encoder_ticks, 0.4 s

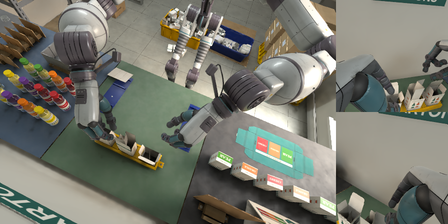R joints 90 25 -49 75 59 -59 27, 956 -29 215, 6 40 -92, 95 25 17, 3, tips 21 41 153, 24 75 155, 9 54 92. L joints 103 48 -74 92 74 -47 59, 877 138 233, 2 -57 -82, -100 -4 0, 10, tips 21 -37 153, 23 -80 155, 9 -55 91. Torso joints 450. Base. Camera 1068 156 711, -46 -9 -88, -41 91 12
3077,2333,1489,2902,2724,1380,2355,3,21,41,153,24,75,155,9,54,92,3219,2597,1201,3095,2893,1509,2715,10,21,-37,153,23,-80,155,9,-55,91,450,0,0,2048

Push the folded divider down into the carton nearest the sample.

3101,2321,1476,2862,2855,1396,1975,3,21,41,153,23,75,155,9,55,93,3217,2609,1208,3098,2921,1509,2680,10,21,-36,154,23,-80,155,9,-54,93,450,0,0,2048
